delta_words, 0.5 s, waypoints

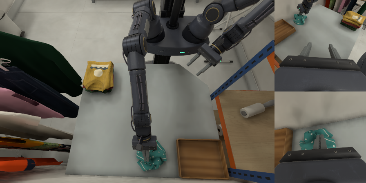R 32 762 -5, 10 71 -70, -98 17 3, 1. L 281 611 413, -69 58 -45, -54 0 84, 61. Base. Camera 817, -2 91 42, 100 2 0

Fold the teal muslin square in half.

R right 2 up 31 away 11 tipaway 0 close 1 B500500500
